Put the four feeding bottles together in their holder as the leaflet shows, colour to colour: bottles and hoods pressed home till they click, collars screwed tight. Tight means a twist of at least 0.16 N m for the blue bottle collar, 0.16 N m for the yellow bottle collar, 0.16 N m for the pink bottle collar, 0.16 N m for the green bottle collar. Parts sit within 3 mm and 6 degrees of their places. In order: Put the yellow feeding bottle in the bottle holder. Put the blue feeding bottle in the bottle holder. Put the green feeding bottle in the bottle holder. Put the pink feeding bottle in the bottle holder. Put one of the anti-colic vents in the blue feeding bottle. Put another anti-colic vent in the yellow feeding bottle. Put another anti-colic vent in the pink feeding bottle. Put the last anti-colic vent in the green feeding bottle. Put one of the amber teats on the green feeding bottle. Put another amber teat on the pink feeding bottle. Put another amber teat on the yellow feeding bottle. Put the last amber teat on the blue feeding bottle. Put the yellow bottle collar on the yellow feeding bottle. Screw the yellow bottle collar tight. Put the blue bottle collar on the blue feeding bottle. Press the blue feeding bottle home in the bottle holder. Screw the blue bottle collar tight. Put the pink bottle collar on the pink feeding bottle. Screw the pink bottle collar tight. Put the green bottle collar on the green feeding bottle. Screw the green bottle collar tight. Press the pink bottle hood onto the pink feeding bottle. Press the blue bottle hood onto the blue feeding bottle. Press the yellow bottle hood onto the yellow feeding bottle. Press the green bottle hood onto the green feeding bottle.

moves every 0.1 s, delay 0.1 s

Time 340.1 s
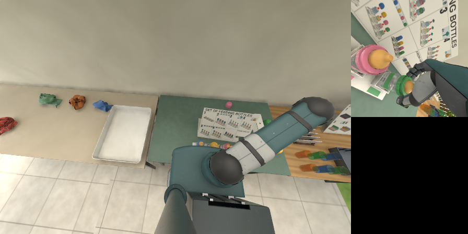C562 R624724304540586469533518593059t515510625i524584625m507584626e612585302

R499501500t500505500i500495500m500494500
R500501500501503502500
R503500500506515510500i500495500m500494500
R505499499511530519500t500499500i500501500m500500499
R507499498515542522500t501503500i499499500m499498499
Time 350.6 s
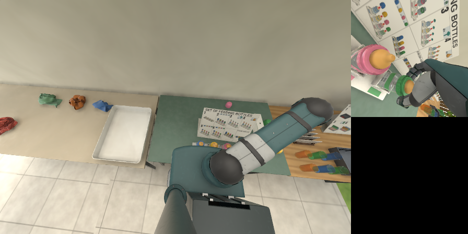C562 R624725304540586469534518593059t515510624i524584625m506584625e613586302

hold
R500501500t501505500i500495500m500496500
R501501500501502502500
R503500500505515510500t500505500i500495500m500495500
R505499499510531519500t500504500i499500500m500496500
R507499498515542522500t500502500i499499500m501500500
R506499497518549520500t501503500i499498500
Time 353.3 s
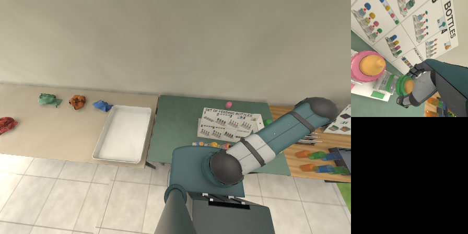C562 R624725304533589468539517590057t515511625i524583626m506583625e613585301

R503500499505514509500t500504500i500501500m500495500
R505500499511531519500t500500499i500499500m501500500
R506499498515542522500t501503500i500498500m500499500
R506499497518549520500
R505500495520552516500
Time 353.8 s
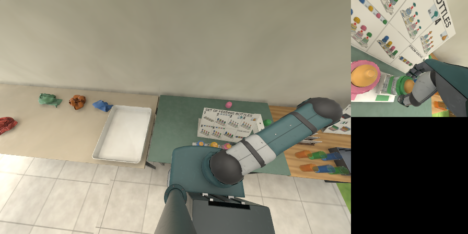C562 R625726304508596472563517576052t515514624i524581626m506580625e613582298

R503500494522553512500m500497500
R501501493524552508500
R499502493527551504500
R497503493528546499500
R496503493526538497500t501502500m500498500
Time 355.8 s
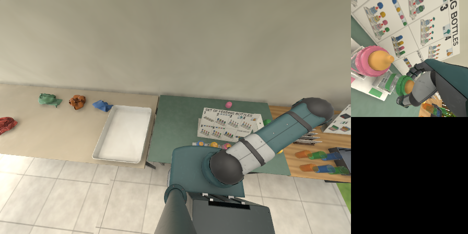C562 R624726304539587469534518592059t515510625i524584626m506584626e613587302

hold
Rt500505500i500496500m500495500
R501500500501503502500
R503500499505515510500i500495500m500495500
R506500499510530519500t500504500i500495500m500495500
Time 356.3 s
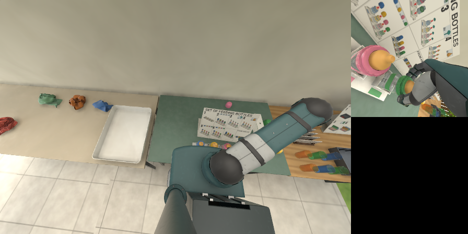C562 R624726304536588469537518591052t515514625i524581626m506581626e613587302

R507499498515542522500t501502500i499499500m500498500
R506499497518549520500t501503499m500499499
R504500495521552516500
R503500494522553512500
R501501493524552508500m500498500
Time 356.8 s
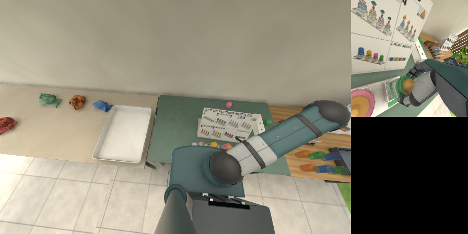C562 R625726304485599493589517542051t514514624i524581626m506580625e614581295

R499501493527551504500
R497502493528546499500
R497503493527538496500t501501501m500498500
R497503495517523497500t501500500m500499500
R499502499505506499500t500499500i500502500m500501500
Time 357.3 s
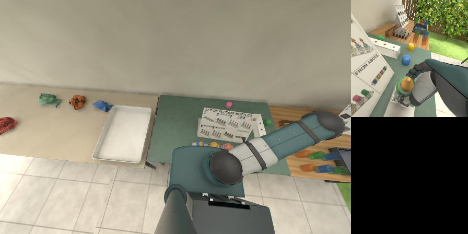C562 R625726303498588548594518472051t515514624i524581626m507581625e619590291

R501500502489486502500t499497500i500504500m500503500
R503498505478470503500t499497500m500503500
R503497507473458501500i500501500
R501497507472451499500t500498500
R500498506474448495500
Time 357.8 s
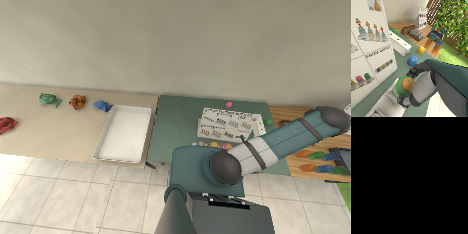C562 R625726303482597516598516511058t514511624i524584626m507584625e617585292

R498499506477448491500t501499500
R496500506479447486500
R494500505480448482500
R493501503483454479500
R493502501487462478500t500506500i500496499m500495500
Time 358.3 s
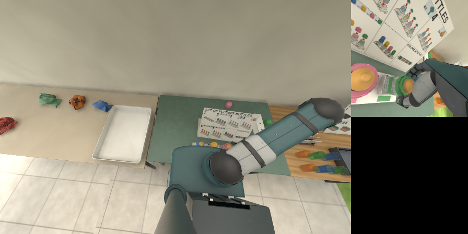C562 R625726304509595471561517577059t515510624i524584626m507584625e613582298

R495502500492477485500
R498501500498494496500i500495500m500495500
R503500500505514510500t500504500i500500501m500495500
R505500499511531519500t500502500i500499500m500499500
R506499498515543522500t501503500
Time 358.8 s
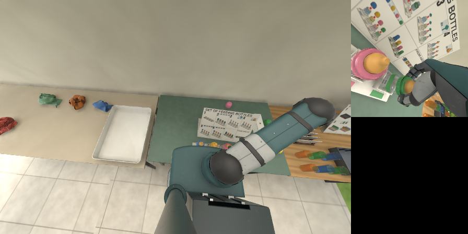C562 R625726304527591468545517588051t515514624i524581626m507579625e613586301

R506500497518549520500
R505500495520552516500t502503500
R503500495522553512500m500498499
R501501494525553508500
R499502492526551504500
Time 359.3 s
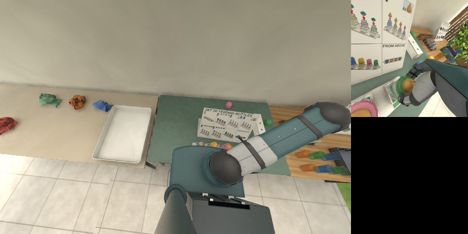C562 R625726304481598504595517526051t515515624i524581625m507581625e615581294

R498502492528546499500
R497503493526538496500t501502500
R497502495517522497500t500501500m500499500
R499502498505506499500t500499500i500501500m500501500
R502500502490487501500t500496500i500503500m500503500
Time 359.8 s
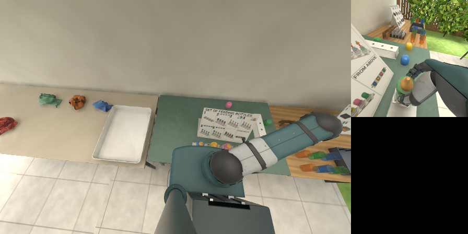C562 R625726303499587550594518470052t515515624i524581625m507582625e620592291

R503498504478470503500i500503500
R503497506472458502500
R501497507472451499500t500498500m499500500
R500498507474448494500
R498499506477447490500
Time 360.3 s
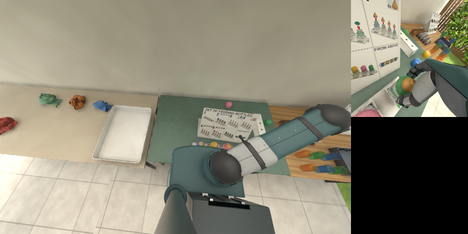C562 R625726303481598509597517519058t515511624i524584625m507584625e616583293

R496500506479448486500
R494500505481449482500
R493501503483454479500
R493502501486461478500t500505500i500495500m500495500
R496502500492477486500
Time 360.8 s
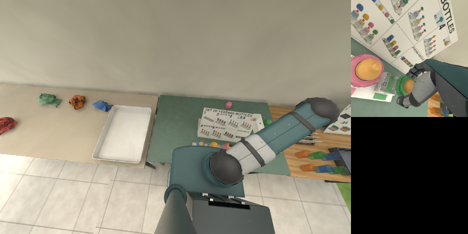C562 R624726304528591468544517588059t515510624i524584625m506584625e613584300

R498501500497492495500t500505500i500495500m500495500
Rt500504500i500501500m500495500
R500500500500500500500t500499500i500499500m500501500
Rt500503500i500498500m500499500
R500500500501502501500m500499500
R501500500504509505500
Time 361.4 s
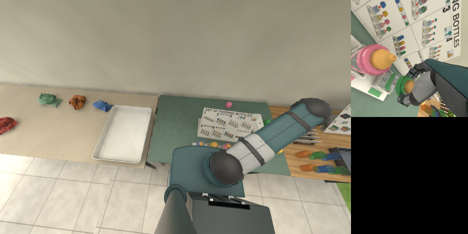C562 R624726304539586469534518592051t515514624i524581625m506580625e613587302

R503500499508519511500i500497500m500498500
R505500499512529515500t502503500
R505500498515536516500
R505499497517540515500i499498500
R505499496518539512500
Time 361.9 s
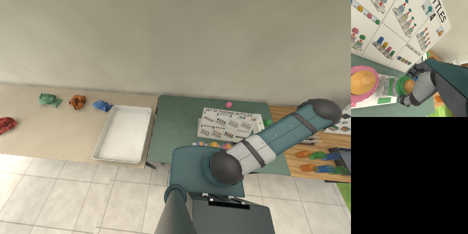C562 R625726304505597477569513571051t513513624i524580625m506580625e614583299

R503500496515532507500
R501500496512523504500
R501500498507513502500
hold
hold
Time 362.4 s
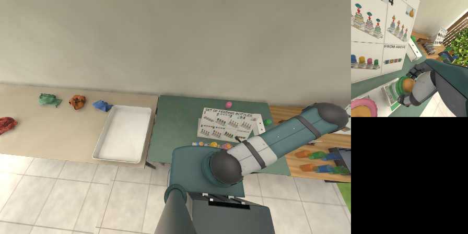C562 R625726304489599499592511538051t513513625i524579625m506580626e615583295

R500501499502503500500t504506500m500497499
R500501498504507501500t505511499i499496500m500495499
R501501497507512502500t505514498i499495499m500494498
R501502496510518502500t503513498
R501502496513522502500t503513498i499494499m499493498
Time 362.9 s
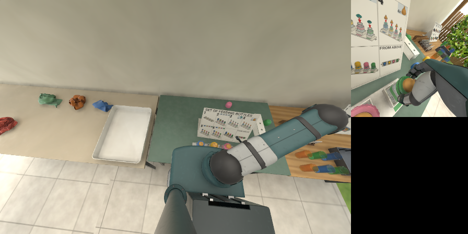C562 R625726304488599508596510526050t515514624i524579625m507580625e616584294

R500502495514523502500m499493499
R500502495512519502500
R500501496509514501500
R500501497505508500500
hold
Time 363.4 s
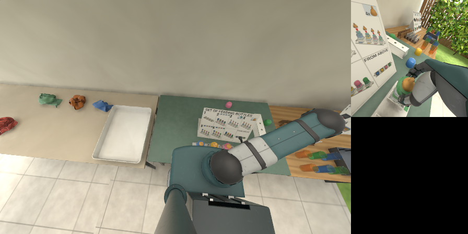C562 R625726304492595531599510496050t513514624i524578625m506580625e618589293

hold
R500501498498498501500
R501501498496495501500t505510500i500496500m499494500
R501500499496496500500t501503500i500499500m500498500
R500499499t499499500i500501500m500501500
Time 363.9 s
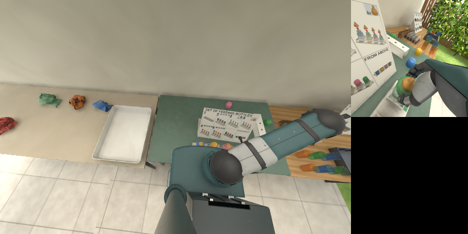C562 R625727303491596528600510500050t515514624i524578625m506579625e618588292

Rt499498500i500503500m500504500
R500499499t499496500i500505500m500505500
Rt500495500i500506500m500505500
R500499500500500500500m500502500
R500500500t501498500m500501500
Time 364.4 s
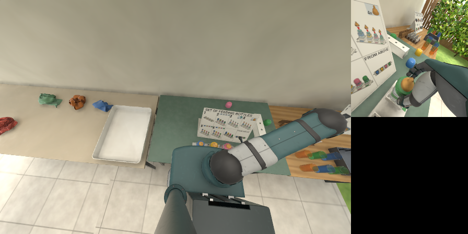C562 R625726303491596527600510500061t514509624i524585625m506585625e618588292

Rt501500500
R500498501
R501486505500499500500
R501474511500497500500
R502473520500494500500
R501480525500493500500
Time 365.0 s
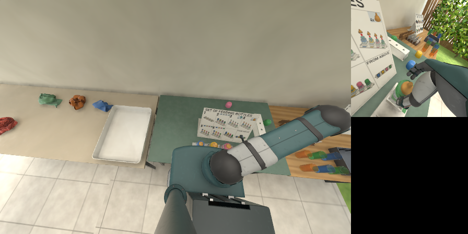C562 R625721305490596527600510502063t515508624i524586625m506586625e615581293

R501489518
R500497508
hold
hold
hold
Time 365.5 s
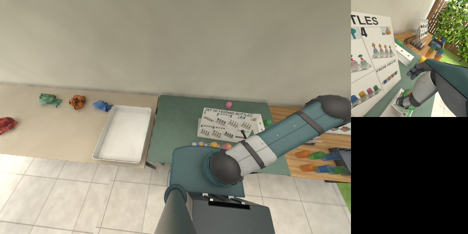C562 R626715312488596527599510508063t515508624i524586625m506586625e611575296

hold
B496500500
B484500500
R500499499 B468500500
R500498497500500500500 B455500500
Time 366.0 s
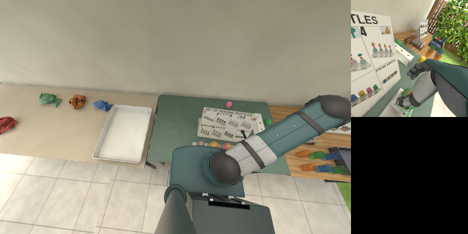C562 R626716311488596526599510508063t515508624i524586625m506586625e611575295

B452500500
B457500500
B470500500
B486500500
R500501502
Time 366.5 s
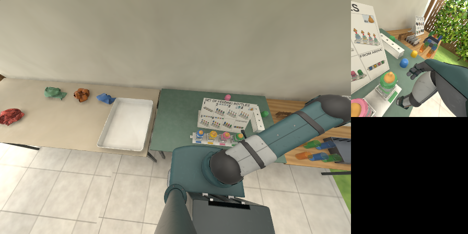C562 R626715313488596527599510508063t515508624i524586625m506586625e611575297

hold
hold
hold
R497489503497495500500
R494479508494489500500t500498500i500502500m500502500
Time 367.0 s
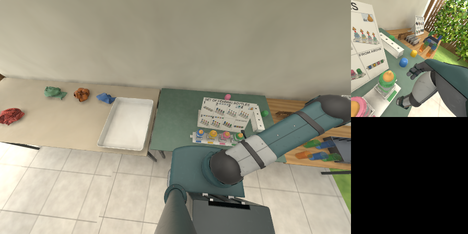C562 R626715312488596526599510508063t515508624i524586625m506586625e611575297

R489479513490480499500
R486486516487473498500
R485493518486469496500
R484497518486468495500
R483499517487468494500
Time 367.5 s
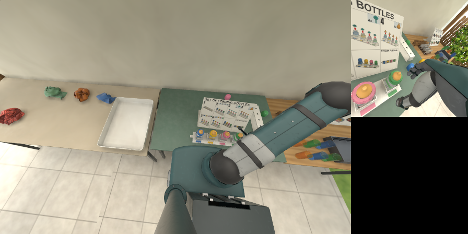C562 R620707318486599503590511543066t515506624i524588625m506587625e602564300

R481501516489468493500
R481502515490469492500
R481503514491468491500
R480504513492468489500
R478506512493468488500
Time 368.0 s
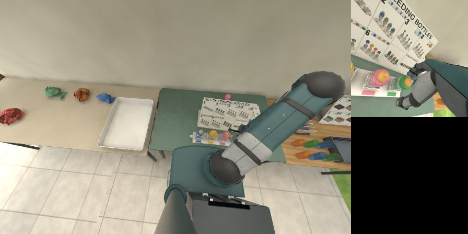C562 R612708324507598479553514584066t515506624i524588625m506587625e595564308

R477506511494469487500
R478506511495470486500
R479507509497474487500
R482506507498480489500
R489503504499488493500
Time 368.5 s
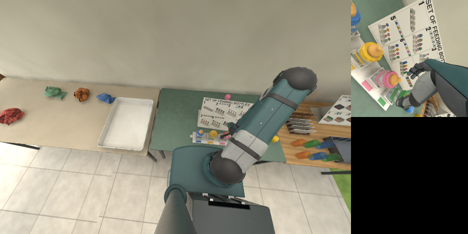C562 R602711329542589482505517598066t515506624i524588625m506587625e589570318

hold
hold
hold
R499510501500500500500t500501500i500499500m500499500
R499519501
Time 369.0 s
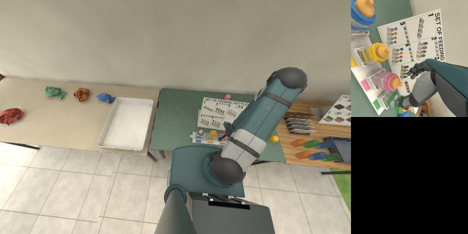C562 R600711330549586486495518598066t515506624i524588625m506587625e588572321

R500525500
R501525500
R500523500
R499518500t500505500i500494500m500495500
R499511500
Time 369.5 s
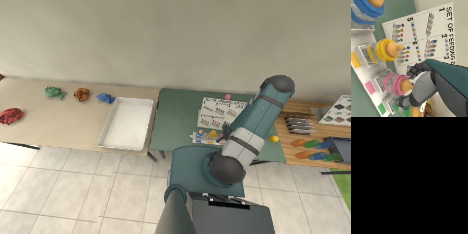C562 R600723331549586486495518598065t515507624i524587625m506587625e591585326

Rt500505500i500495500m500495500
R500501500t500504500i500495500m500495500
Rt500504500i499500500m500495500
Rt500504500m500495500
Rt501500500i500499500m500499500
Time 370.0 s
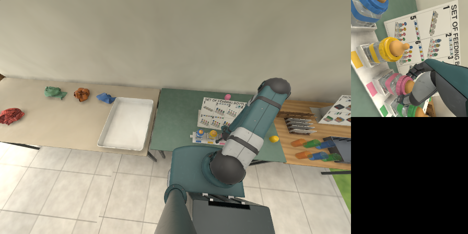C562 R600726331549586487495518598051t515514624i524581625m506579625e592588326

Rt501502500i500497500m500499500
R500500500500502501500
R501500500501509507500t500503500i500498500
R503500501503519513500
R505499501506529518500
R506499500508537521500t502502500m500497499
